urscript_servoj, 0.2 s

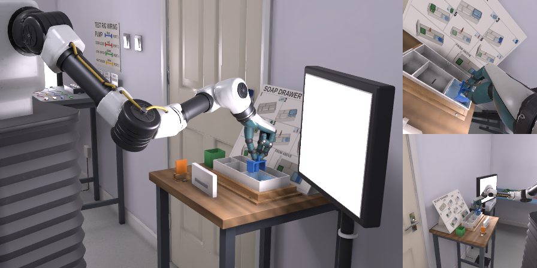R joints 4 51 98 36 -65 26, 466 -513 118, 0 0 -100, 95 -31 0, 1, tips 15 38 124, 23 53 126, 7 54 125, -10 43 56, -22 42 51. Torso joints 442. Base. Camera -758 -1321 543, 75 62 -24, 64 -77 0
servoj([0.0745, 0.8948, 1.7034, 0.6326, -1.1370, 0.4561])
rq_move(253)
set_thumb([0.015, 0.038, 0.124])
set_index([0.023, 0.053, 0.126])
set_middle([0.007, 0.054, 0.125])
set_ring([-0.010, 0.043, 0.056])
set_little([-0.022, 0.042, 0.051])
set_torso([0.442])
set_base([0.000, 0.000, 0.0000])

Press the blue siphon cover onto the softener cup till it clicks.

servoj([0.0728, 0.9278, 1.6550, 0.6629, -1.1029, 0.4584])
rq_move(255)
set_thumb([0.017, 0.059, 0.116])
set_index([0.021, 0.041, 0.121])
set_middle([0.005, 0.044, 0.120])
set_ring([-0.010, 0.042, 0.056])
set_little([-0.021, 0.041, 0.051])
set_base([0.000, 0.000, 0.0001])
